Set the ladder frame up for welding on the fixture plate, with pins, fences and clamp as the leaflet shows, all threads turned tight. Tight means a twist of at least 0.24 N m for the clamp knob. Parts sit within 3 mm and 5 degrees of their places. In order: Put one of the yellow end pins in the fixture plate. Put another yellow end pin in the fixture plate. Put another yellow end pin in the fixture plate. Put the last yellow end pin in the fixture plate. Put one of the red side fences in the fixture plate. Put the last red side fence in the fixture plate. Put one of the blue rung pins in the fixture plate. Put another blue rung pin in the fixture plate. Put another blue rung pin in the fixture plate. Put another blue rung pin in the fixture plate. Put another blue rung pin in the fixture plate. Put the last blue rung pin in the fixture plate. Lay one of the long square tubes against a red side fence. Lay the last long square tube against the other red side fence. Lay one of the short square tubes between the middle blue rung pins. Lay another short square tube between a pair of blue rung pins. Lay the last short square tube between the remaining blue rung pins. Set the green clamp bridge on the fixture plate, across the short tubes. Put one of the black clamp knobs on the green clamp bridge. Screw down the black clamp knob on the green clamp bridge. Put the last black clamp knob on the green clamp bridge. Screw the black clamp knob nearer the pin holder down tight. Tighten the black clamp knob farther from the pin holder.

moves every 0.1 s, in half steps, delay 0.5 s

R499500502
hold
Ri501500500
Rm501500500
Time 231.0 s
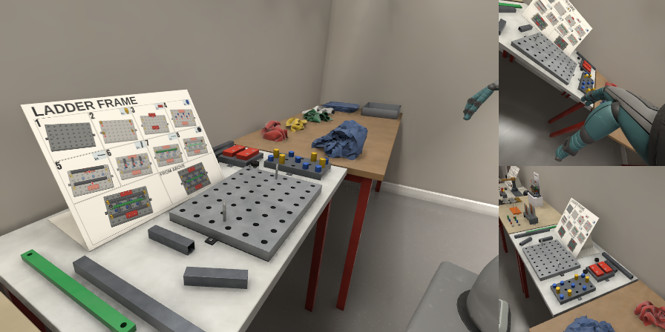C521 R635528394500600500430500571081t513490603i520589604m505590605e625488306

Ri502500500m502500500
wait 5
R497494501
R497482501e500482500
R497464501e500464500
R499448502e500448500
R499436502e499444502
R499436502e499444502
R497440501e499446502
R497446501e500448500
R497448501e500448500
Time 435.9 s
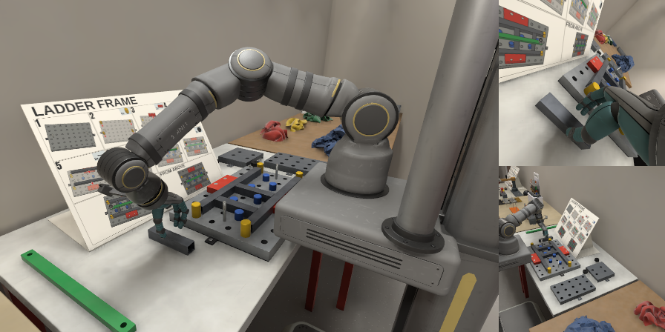C521 R457594378500600500547500588034t513516605i520563606m506563605e500509398

R501500503t500504500i500497500m500497500
Rt500506500i500494500m500495500
Rt500506500m500495500
Rt500505500i500494500m500495500
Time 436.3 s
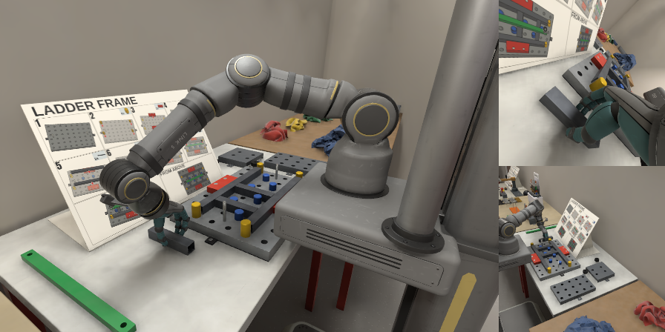C521 R458599378500600500547500588034t513516605i520563606m506563605e499512397

Rt500505500i500494500m500495500
Rt500499500i500496500m500495500
Rt500505499i500497499m500498499
Rt501515495i499493497m499494497
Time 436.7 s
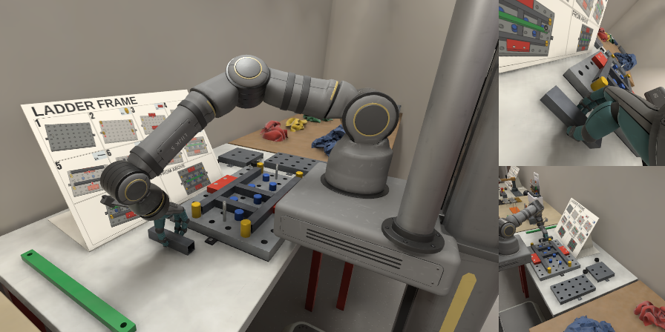C521 R458600378500600500547500588027t513520605i520559606m506559605e499513397

Rt502525491i499490496m499491495
Rt503525490i498489496m499490495
Rt503524491i498488496m500489495
Ri498487496e502488490
Rt502523492e503478475
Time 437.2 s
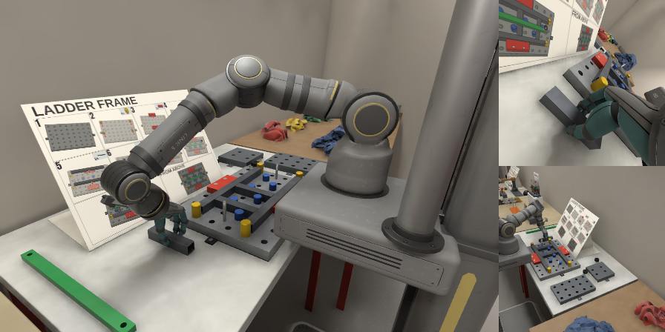C521 R458600378500600500547500588021t513521605i520555605m505555605e499513397

Rm499489496e504470465
R500496500e506470462
R500484500e509468469
R499466502500496500500e511464481
R501436503500490500500e518450498
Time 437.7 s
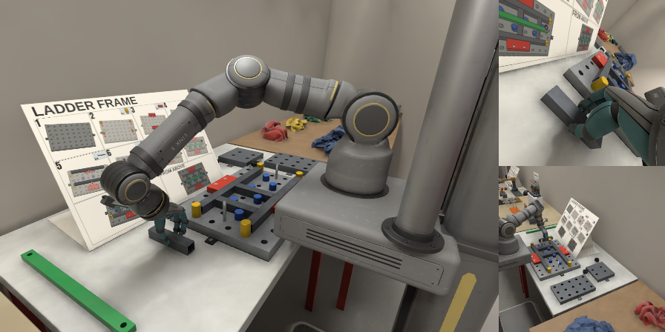C521 R458600378500600500547500588019t513524604i519556605m506556605e499512397

R502410507500484500500
R501394522500478500500
R499396538500476500500
R499422549500476500500
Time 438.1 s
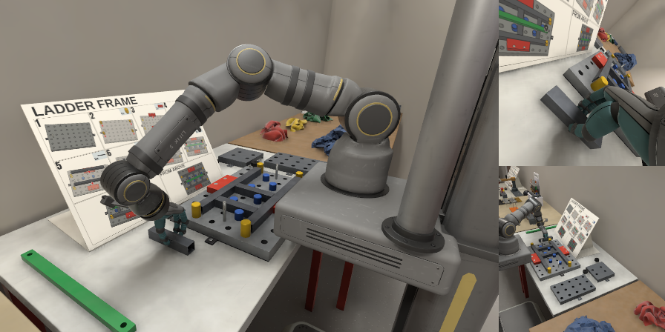C521 R458599377500600500547500588019t513523604i520555605m505555605e500507391

R499450551500476500500
R500474547500472500500
R499484544500464500500
R498488546500456500500
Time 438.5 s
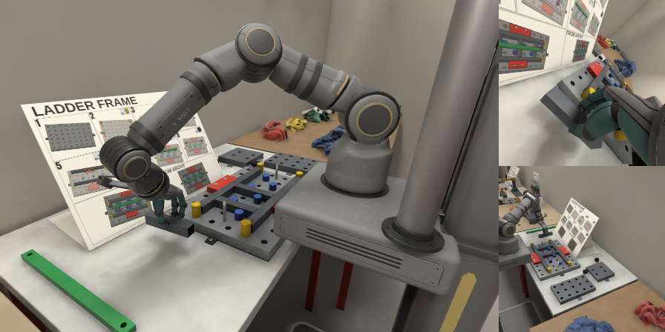C521 R458586378500600500540500592019t513523604i519555605m505555605e504497392

R499490549500452500500
R500492553500452500500
R498494557502452501500
R499494561502452501500
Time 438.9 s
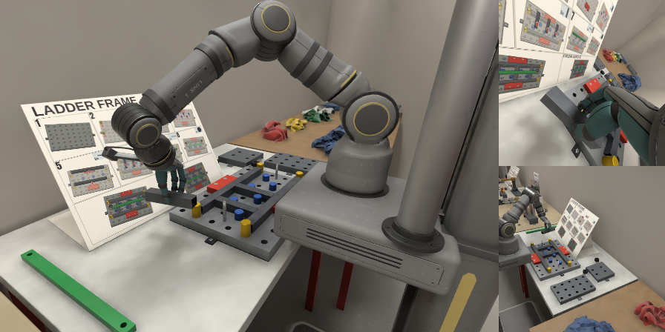C521 R457576387500600499525501597019t513523604i519555605m505555605e510488397

R499496566500452500500
R499498568500452500500
R499500572500452500500
R499500572500452500500
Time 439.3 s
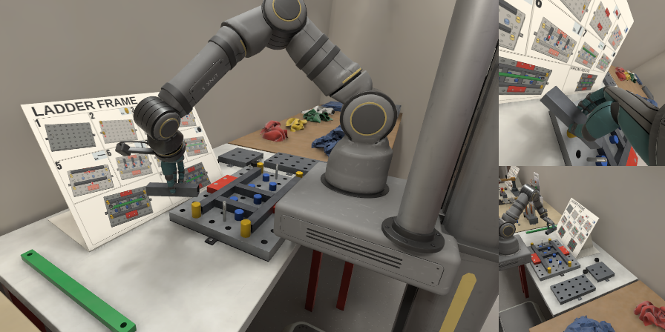C521 R457574394500600499499501600019t513523604i519555605m505555605e516482401

R504500572500452500500
R507500569500452500500
R510500565500452500500
R513500562500452500500
